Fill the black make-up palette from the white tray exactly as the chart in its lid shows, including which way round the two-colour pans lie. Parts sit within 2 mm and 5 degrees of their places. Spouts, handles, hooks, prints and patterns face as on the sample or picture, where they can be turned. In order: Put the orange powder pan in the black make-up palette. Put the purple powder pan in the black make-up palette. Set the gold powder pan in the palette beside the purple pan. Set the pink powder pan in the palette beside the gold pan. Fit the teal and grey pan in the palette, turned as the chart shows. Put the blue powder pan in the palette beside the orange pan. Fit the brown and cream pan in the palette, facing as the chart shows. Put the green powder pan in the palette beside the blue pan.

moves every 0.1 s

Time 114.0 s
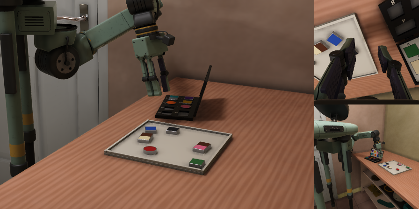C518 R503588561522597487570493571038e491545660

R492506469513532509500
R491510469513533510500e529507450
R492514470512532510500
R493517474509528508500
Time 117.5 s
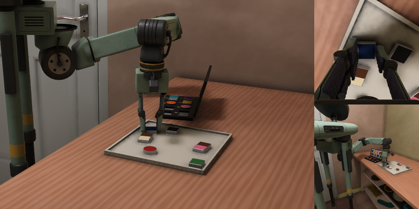C518 R498607543500600502600500506029e508557631

R500487502500501500500
R501480506499507500500
R503475512500514500500
R505475520500521500500
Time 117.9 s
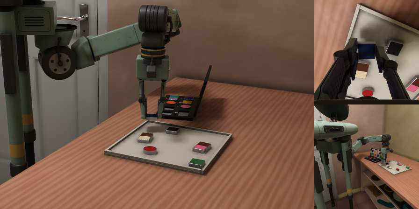C518 R499598547501600501600499491029e506554634

R507479524500525500500e490491524
R507484526500527501500e490494524
R507487526500527500500e489495524
R507492526500527500500e488496524
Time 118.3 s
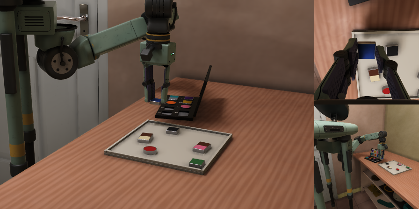C518 R502591558501600500588499452029e502552644

R507495527501528500500e486494525
R507498526501527500500e487498524
R507499526500527500500e486499524
R507500526500528500500e485499524
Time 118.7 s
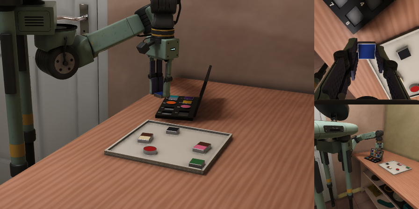C518 R506590570501600500561499421029e496551656

R507502527500528500500e484500524
R506504526500527500500e485502522
R507506526500527500500e484503522
R507509527501527500500e483503522
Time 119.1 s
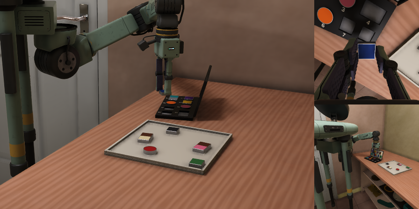C518 R508591580501600499528499404029e489552666

R507512526501526500500e482503522
R506515523500525500500e483503519
R505517519500521500500
R503518512500515499500
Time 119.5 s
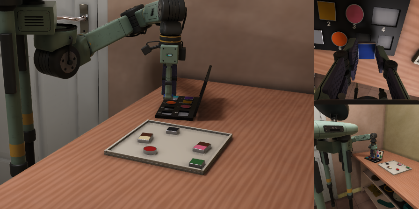C518 R511599591500600499489499401029e483555675

R502518507500511499500
R501514503
R500509501
R500504500
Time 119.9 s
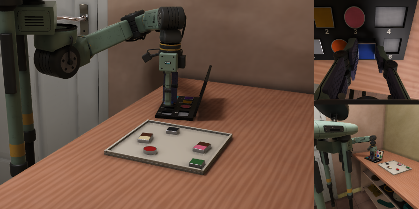C518 R512604592501600499482499402029e483560677

R500501500500500500500
hold
R500500500
hold
R501503500
R501505500
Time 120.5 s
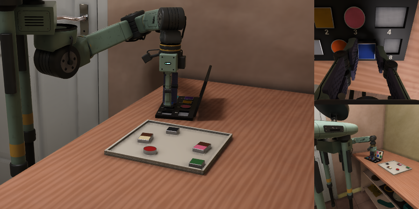C518 R512605592501600499482499402029e483561677

R501505500
R500505500
R500505499
R500504500
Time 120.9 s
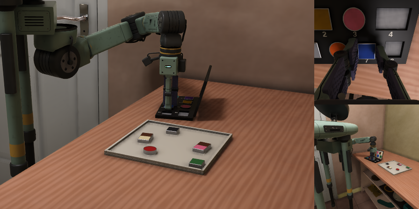C518 R512607592501600499482499402029e483562677

R500502500
hold
hold
R500501500500500500510
R500501500500500500506
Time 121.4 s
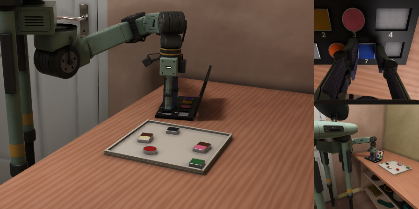C518 R512608592501600499482500402030e483562677

hold
hold
hold
hold
R500498501
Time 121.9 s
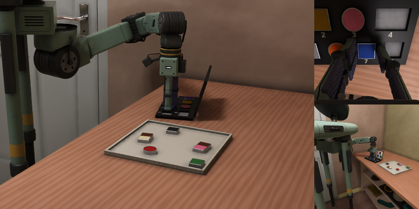C518 R512608592501600499482500402035e483562677

R500493500
R499487496500500500521
R497481489500501499500
R496479479499501496500
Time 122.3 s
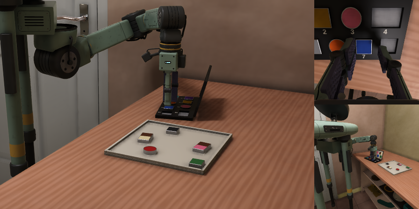C518 R511602590502600499482500402041e484559675

R493481468497501491500
R491484460494501487500
R491488458492501485500
R491492455491501487500
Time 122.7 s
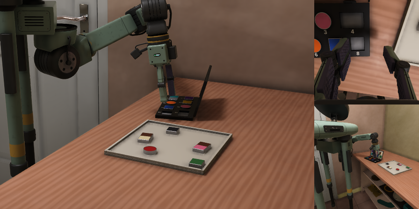C518 R508595574519598492480496402056e488552668

R489494452492502491500
R488496451494502497500
R487497453499502505500e526496456
R487499454503502510500e531504444
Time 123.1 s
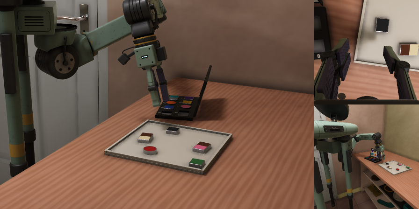C518 R502593553523596484477489403056e497548652

R487502454507502512500e528502437
R488506459509501512500
R488510464508501509500
R491513471506501506500
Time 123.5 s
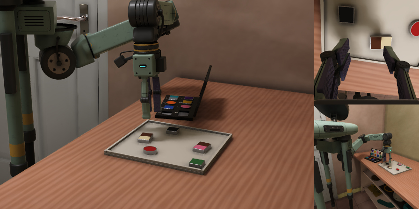C518 R496595535506600496476498403056e506547625

R494516481
R497516489501500501500
R499511496500500500500
R500506499
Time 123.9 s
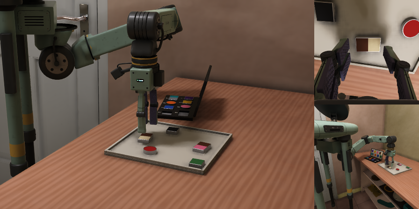C518 R494602529503600500476500403056e507549618

R500503500
hold
hold
hold
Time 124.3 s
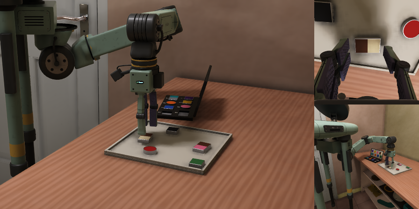C518 R494602529504600499476500403056e507550618

R501506500
R501512499500499500500
R501511499
R500508499
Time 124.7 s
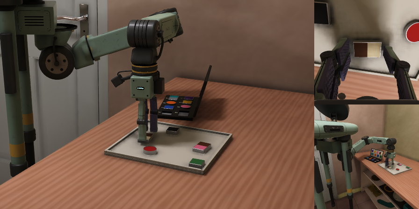C518 R495606528504600499477500403056e508551618

hold
R500502500
R500501500500500500485
hold
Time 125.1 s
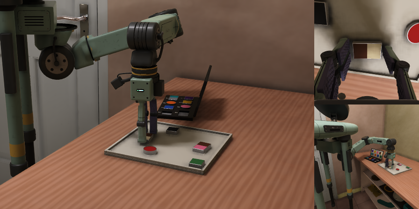C518 R495607528504600499477500403053e508552618

hold
hold
hold
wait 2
R500499500500500500492
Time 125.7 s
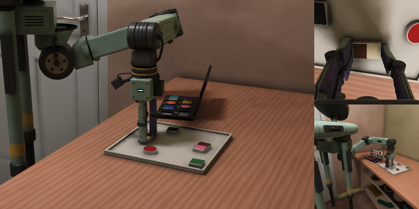C518 R495607528504600499477500403047e508552618

hold
hold
hold
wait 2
R501495500
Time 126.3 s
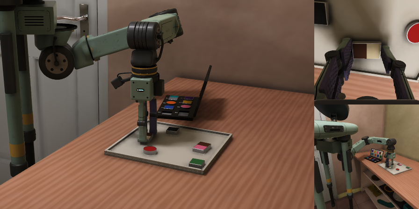C518 R495607528504600499477500403047e508552618

R501488502
R504484509
R509483518
R515485530500499500500
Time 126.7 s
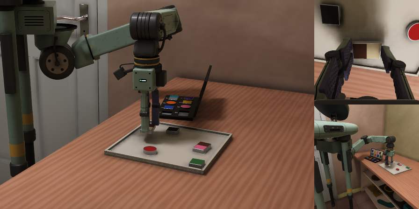C518 R497601532504600499477500403047e507550622

R520488539
R522491544500499500500
R523494545501498501500
R523496546
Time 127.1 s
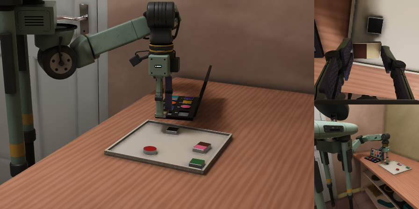C518 R507597551503600499479499402047e503551640

R523497545501499500500
R523499545500498500500
R522502543
R519506538501499500500
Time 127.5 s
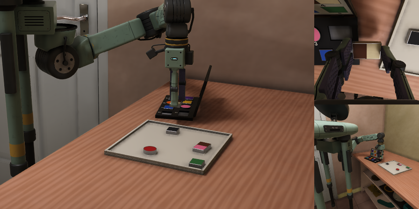C518 R517596570503600499481499402047e497556657

R516511531e484500523
R510515521e485492516
R506516513e490496511
R503513506500499499500
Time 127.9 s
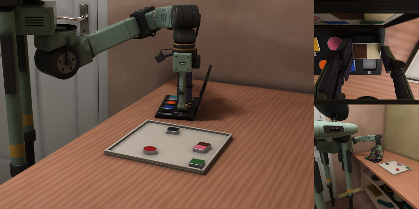C518 R522602580503600500481500402047e491555665

R501509502
R500504500500500500500
R500501499
hold
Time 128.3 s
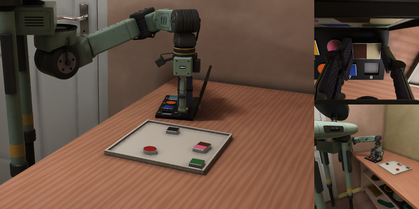C518 R522605581503600500482500402047e491556666

hold
R500500500
R500502500
R501505499
R501506499
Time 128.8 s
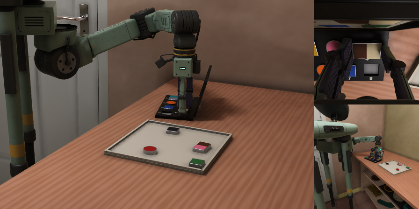C518 R523606581503600500482500402047e492557666

R500505500
R499504500
R500503500
hold
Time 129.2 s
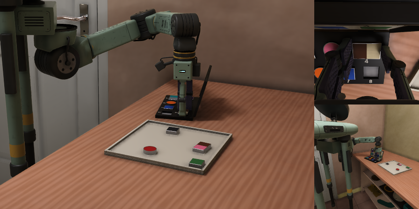C518 R522608581503600500482500402047e492558666

hold
R500500500499500500510
R500500500500500500506
R500500500500500500500
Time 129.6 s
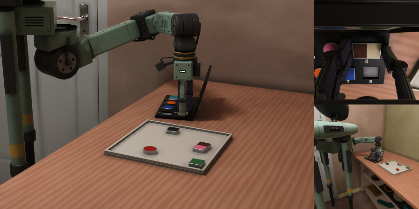C518 R523608581503600499482500402053e492558666

hold
hold
hold
R500498500
R499492499
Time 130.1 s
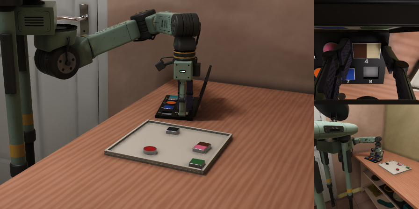C518 R523607581503600499482500402053e492558666

R498486495500500499485
R495480486500501498500
R493477475498502496500
R491478464495502491500
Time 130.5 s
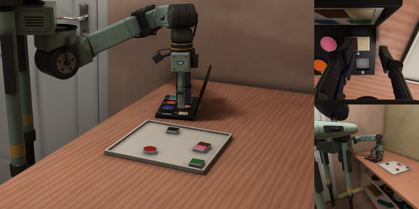C518 R521599575506600498481499402038e493553662

R491480458493502487500
R493484456491503486500
R497488456490503486500
R501491454489503487500
